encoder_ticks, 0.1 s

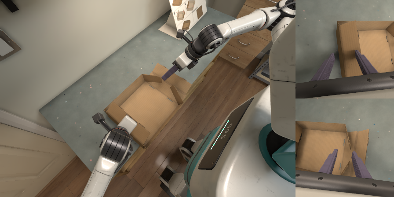R joints 101 66 -98 131 -100 67 69, 434 -196 140, 38 23 -90, 3 -97 -24, 47. L joints 61 51 -61 132 -118 85 76, 432 130 103, 38 -25 -89, 0 -96 27, 68. Torso joints 365. Base. Camera 237 179 688, 30 -34 -89, -76 -65 -1
3200,2804,938,3543,909,2816,2832,47,2737,2624,1353,3545,702,3013,2917,68,365,0,0,2048

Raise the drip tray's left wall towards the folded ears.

3209,2915,921,3526,955,2786,2703,52,2739,2623,1350,3542,705,3019,2914,68,363,0,0,2048
